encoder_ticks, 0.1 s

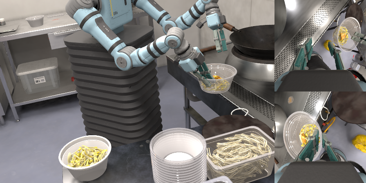R joints 38 0 83 19 -94 18, 559 -134 896, 42 33 -85, -12 -91 -41, 8. L joints 43 -2 89 22 -110 16, 530 119 947, 32 -37 -87, 0 -92 39, 50. Torso joints 338. Camera 904 -1146 1409, -50 74 -45, 85 51 -12
2482,2045,2989,2262,976,2256,8,2538,2030,3055,2293,796,2230,50,338

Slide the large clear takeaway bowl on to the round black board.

2495,2095,2955,2263,1019,2326,6,2541,2038,3052,2300,793,2230,50,338
